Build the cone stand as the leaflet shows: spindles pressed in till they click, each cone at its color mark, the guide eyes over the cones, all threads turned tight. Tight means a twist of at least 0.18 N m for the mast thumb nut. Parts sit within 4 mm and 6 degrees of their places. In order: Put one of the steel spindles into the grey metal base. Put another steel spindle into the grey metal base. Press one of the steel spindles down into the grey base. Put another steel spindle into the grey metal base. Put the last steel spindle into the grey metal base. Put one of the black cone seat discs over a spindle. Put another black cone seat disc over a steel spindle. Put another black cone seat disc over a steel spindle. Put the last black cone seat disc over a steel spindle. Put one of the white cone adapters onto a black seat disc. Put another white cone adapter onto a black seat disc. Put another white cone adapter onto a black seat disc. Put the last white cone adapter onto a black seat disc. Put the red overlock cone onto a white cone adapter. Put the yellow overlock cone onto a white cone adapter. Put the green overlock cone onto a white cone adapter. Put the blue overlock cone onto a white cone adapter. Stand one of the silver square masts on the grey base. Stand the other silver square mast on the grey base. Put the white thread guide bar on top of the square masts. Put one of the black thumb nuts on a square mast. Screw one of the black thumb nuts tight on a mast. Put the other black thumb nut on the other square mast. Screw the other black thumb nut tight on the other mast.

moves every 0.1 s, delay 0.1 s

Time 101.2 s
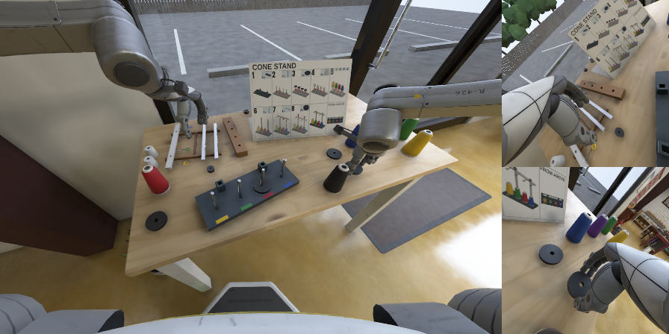C548 R595603345501600500577499563051t513514634i526582636m507582635r489544564e639516285 L463570352500600499473500404060t512488634i526411636m507411635r489457571e376509293

R492450497500491500500
R479455494500491500500e497482492
R465463490500491500500e490482504
R455473488500490500500t500506500m500498500r500501500e484485516
R450483486499490500500e479487525
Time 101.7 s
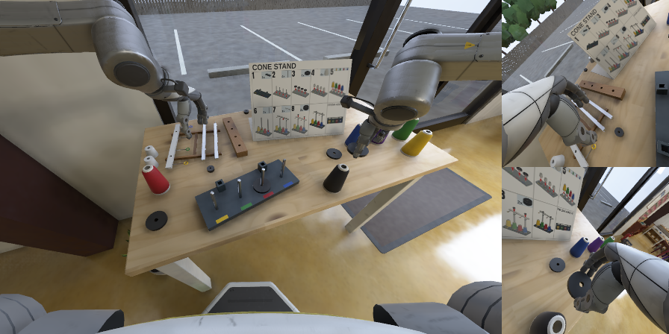C548 R584580342501600502565498576051t513514634i526582636m507582635r489544564e639506278 L463570352500600500473500404060t512488634i526411636m507411635r489457571e376508293

R448490485499490500500e474487530
R447495485500490500500e469488533
R447497485500490500500e466489534
R446497485499490501500t500507500i499496499e462490534
R446498485499490501500t500507500e459491533
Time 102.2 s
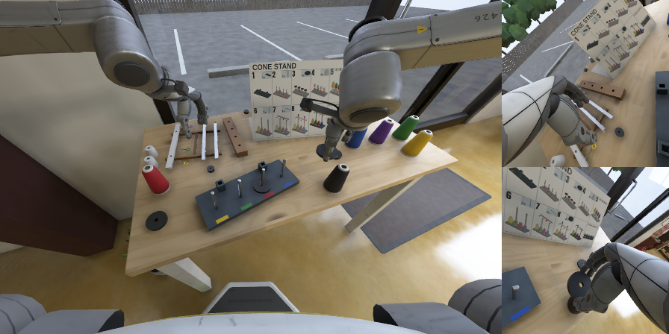C548 R556576334501600501550498587052t512513634i526581636m507581635r489545564e625499293 L463570352500600500473500404060t512488634i526411636m507411635r489457571e376509293

R447498485500490501500t500507499e456491530
R448498485500490501500t500507499
R447497484499490501500t500507500
R447497484500490500500t500506500
R448497485500491500500t500507500
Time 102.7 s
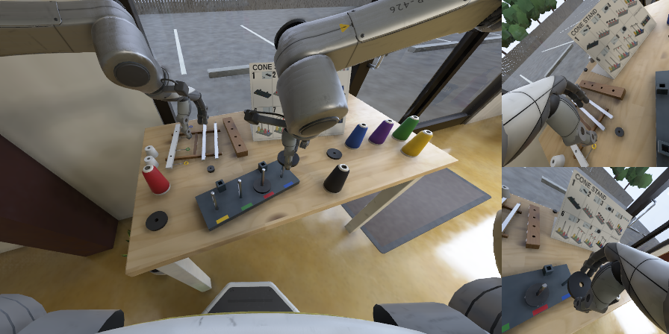C548 R529575327501600501535499594051t513514634i526582636m507581635r489545564e600494309 L463570352500600500473500404060t512488634i526411636m507411635r489457571e377509293

R448498485500490501500t500507500e451495514
R449499486500490501500t500507500e452495510
R455505487500491501500t500507499
R463512489500492501500t500507499
R478518493500494501500t500506499
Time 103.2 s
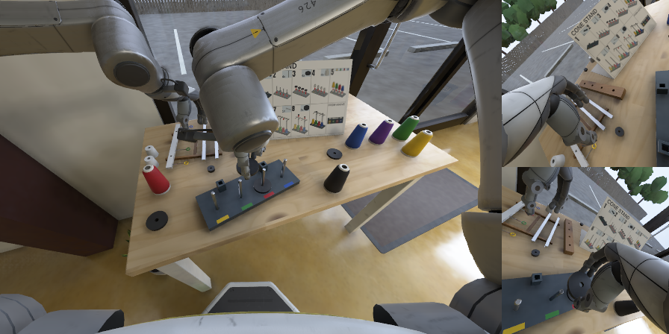C548 R500576319502600501516498599051t513514634i526582636m507581635r489545564e572491317 L463570352500600500473500404060t512488634i526411636m507411635r489457571e377508293

R491519497500496501500t499506500
R499515498t499507500
R501510499500499501500t499507500
Rt499507499
Rt499507499
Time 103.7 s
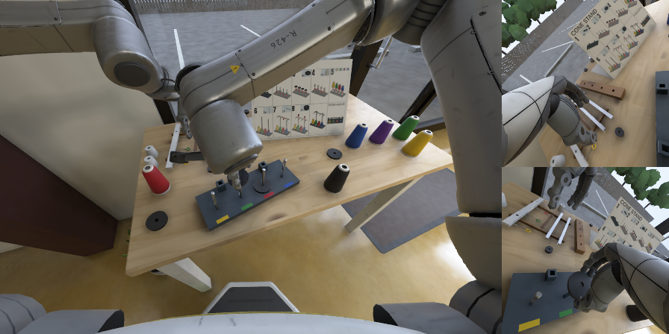C548 R495584318501600501511499599051t512514634i526582635m507581635r489545564e564496321 L463570352500600500473500404060t512488634i526411636m507411635r489457571e377508293

Rt499507499
Rt499507500
Rt499507500
Rt499507500
R502500499t499507499
R503500499t499507499
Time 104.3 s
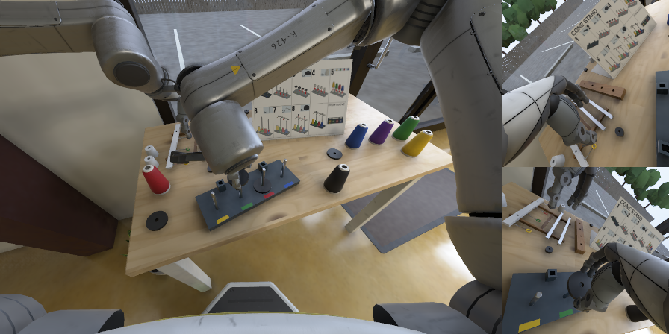C548 R495584318501600501511499599051t512514634i526582635m507581635r489545564e564497321 L463570352500600500473500404060t512488634i526411636m507411635r489457571e377508293

Rt499507499
Rt499507499
Rt499507499
Rt499507500
R501499498t499507500
R502500497t499507500
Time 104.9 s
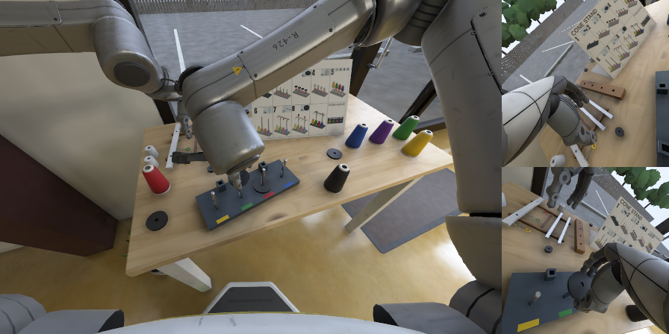C548 R496584318501600501511499599051t513514634i526582635m507581635r489545564e564497321 L463570352500600500473500404060t512488634i526411636m507411635r489457571e377508293

Rt499507499
R502501498t499507499
Rt499507499
R501502499t499507499
R501504499t499507500
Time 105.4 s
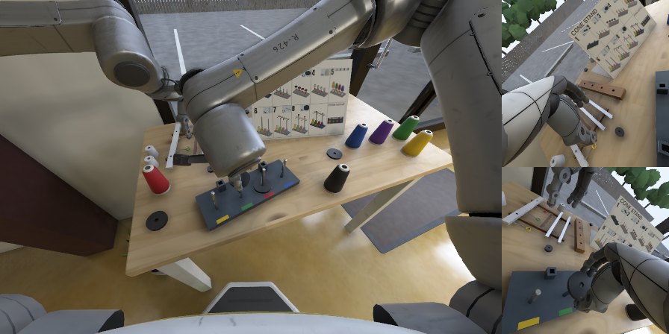C548 R496585318501600501511499599051t513514634i526582635m507581635r489545564e564497321 L463570352500600500473500404060t512488634i526411636m507411635r489457571e377508293

R501504499t499507500
R501503499t499507500
R501502499t499507499
R501501499t499507499
Rt499507499
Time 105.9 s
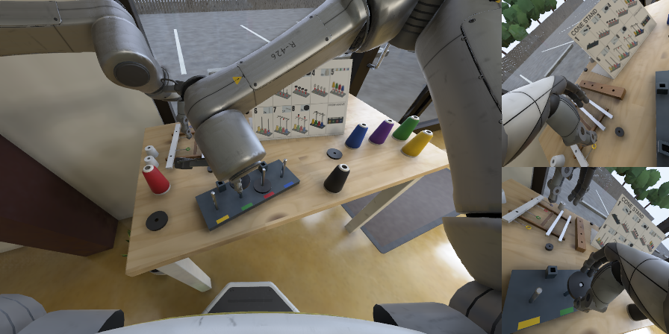C548 R496587318501600501511499599051t513514634i526582635m507581635r489545564e563498322 L463570352500600500473500404060t512488634i526411636m507411635r489457571e377508293

R501500499t499507499
Rt499507500
Rt499507500
R501501499t499507500
R501505499t499507499
R501510499t499507499
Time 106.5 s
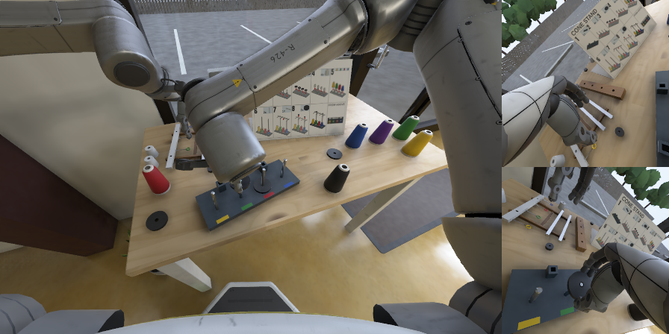C548 R496588318501600501511499599051t512514634i526582635m507581635r489545564e563499322 L463570352500600500473500404060t512488634i526411636m507411635r489457571e377508293

R501514499t499507499
R501517499t499507499
R501520499t499507500
R500521499t499507500
R501522498t499507500
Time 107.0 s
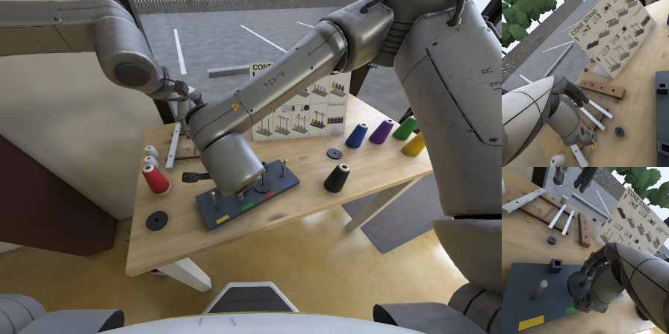C548 R496596318501600501511499599051t513514634i526582635m507581635r489545564e560504324 L463570352500600500473500404060t512488634i526411636m507411635r489457571e377508293

R501520499t499507499
R501515499t499507499
R501510499t499507499
R501506499t499507499
R501504499t499507500
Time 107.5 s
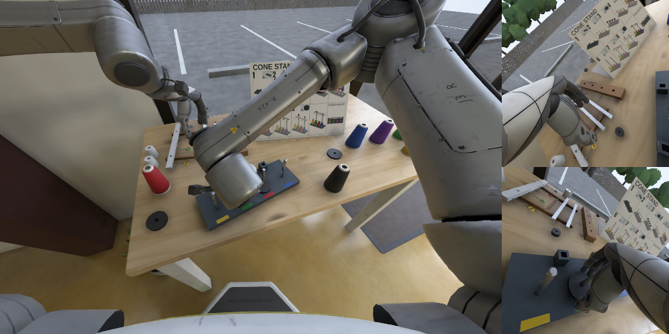C548 R496606318501600501511499599051t513514634i526582635m507581635r489545564e557512327 L463570352500600500473500404060t512488634i526411636m507411635r489457571e377508293

Rt499507500
Rt499507500
Rt499507499
R501500499t499507499
Rt499507499
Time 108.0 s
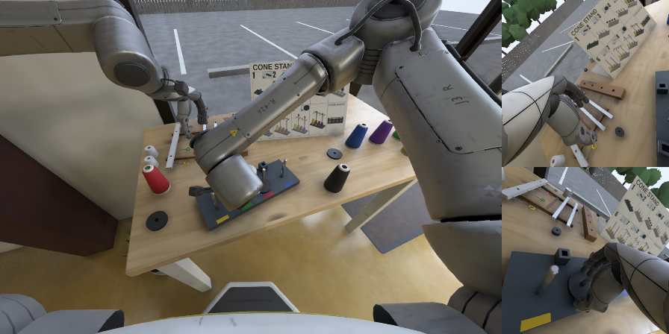C548 R496607318501600501511499599051t513514634i526582635m507581635r489545564e556512327 L463570352500600500473500404060t512488634i526411636m507411635r489457571e377508293

Rt499507499
Rt500503500i500498500m500499500 L497494499500495500500
Rt500500501i500499500m500499500 L489486499500487500500
Rt500499500i500501500m500501500 L480478498500478501500
L473471498500471501500
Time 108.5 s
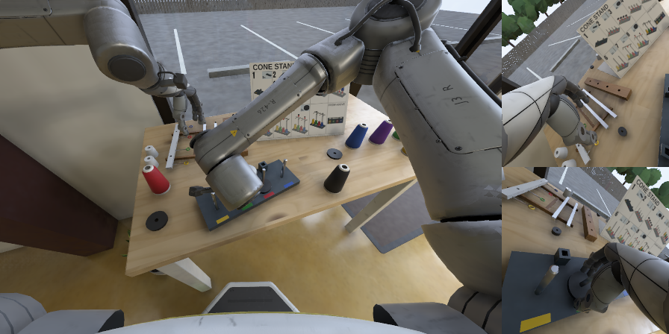C548 R496607318501600501511499599052t512513634i526582636m507582635r489545564e556513327 L461568352501600500482500402060t512488634i526411636m507411635r489457571e377507292

R501492499t500499500i500501500m500502500 L469466498500466501500
R501479499t500499500i500502500m500502500 L468465498500465501500e506480492
R501464499500499500500t499496500i500507500m500507500r500499502 L471468498500468501500
R501452499500498500500t500498500r500499504e519466486 L477474498500474501500
R495449498500493500500t500500499m500505500r500499505e520465484 L483481499500481502500
